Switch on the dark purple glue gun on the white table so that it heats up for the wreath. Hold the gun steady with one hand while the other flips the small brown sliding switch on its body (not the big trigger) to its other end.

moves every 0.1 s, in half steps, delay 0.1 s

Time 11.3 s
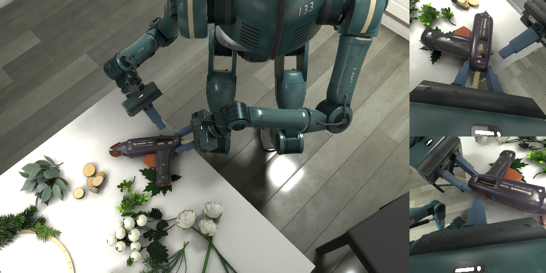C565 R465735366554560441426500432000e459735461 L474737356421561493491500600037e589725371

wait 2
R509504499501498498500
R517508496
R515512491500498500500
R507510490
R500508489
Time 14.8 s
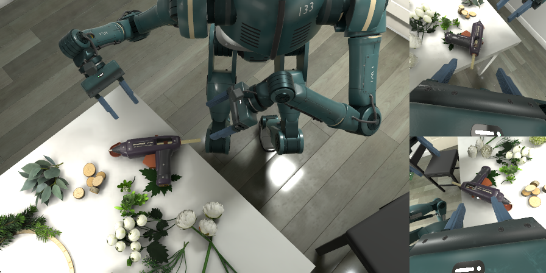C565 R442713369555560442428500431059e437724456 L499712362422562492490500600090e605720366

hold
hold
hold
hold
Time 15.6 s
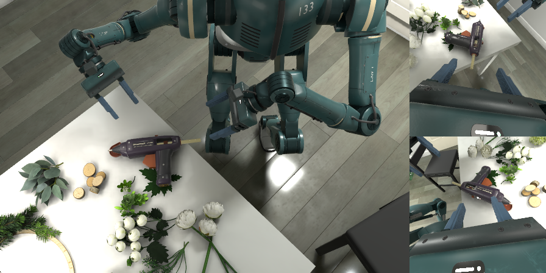C565 R442713369555560442428500431059e437724456 L499712362422562492490500600090e605720366

hold
hold
hold
hold
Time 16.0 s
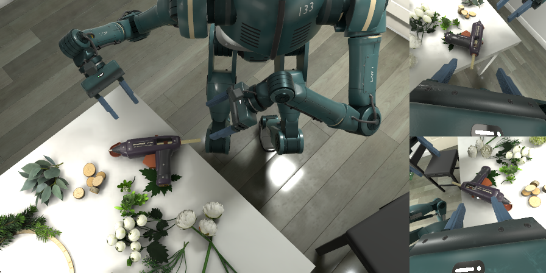C565 R442713369555560442428500431059e437724456 L499712362422562492490500600090e605720366

done
